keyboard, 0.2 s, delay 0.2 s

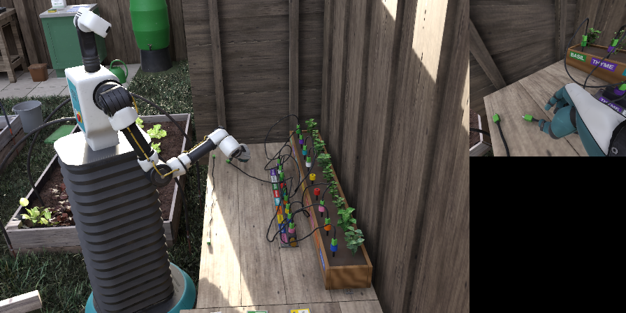R -59 1016 1915, -36 77 53, 83 0 56, 11, tips 16 28 124, 16 65 125, 6 43 75, -10 40 66, -21 39 60. Base. Camera 1066, -3 47 88, 100 6 0

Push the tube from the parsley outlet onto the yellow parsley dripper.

> a8 f7 w11 x1
